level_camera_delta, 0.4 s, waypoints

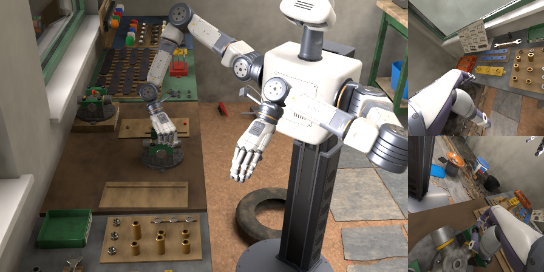R -132 982 1519, 1 100 -1, 60 -2 -80, 5, tips 18 32 106, 18 60 107, 7 45 63, -10 43 56, -22 42 51. L 126 736 1036, 0 100 0, 66 0 75, 96, tips 15 12 123, 21 -106 124, 4 -106 125, -13 -107 122, -28 -104 102. Base. Camera 1085, 0 52 85, 100 -1 0

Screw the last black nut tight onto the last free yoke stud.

R499499501500573500495t500506497i501493497m500500500r500500500l500500500 L500500500 B500500500
